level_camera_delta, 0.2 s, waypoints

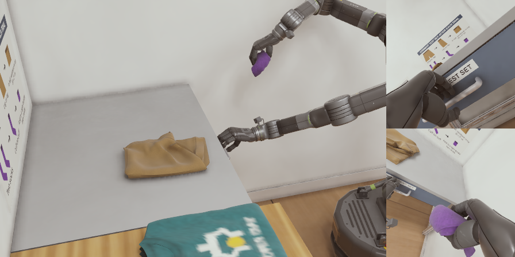R 242 786 1864, -11 99 0, -99 -11 2, 5, tips 21 42 122, 30 61 126, 5 61 126, -13 57 122, -28 57 109. L 62 1031 1616, -71 68 -16, 67 73 15, 28, tips 15 -26 124, 21 -68 125, 4 -69 125, -13 -70 122, -28 -72 109. Base. Camera 1746, -3 50 87, 100 5 0

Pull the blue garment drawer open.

R500500500500500500495t501538476i490476489m500486494r500498499l500500500 L497505499500500500497t500500500i500500500m500501500r500500500l500500500 B500500500
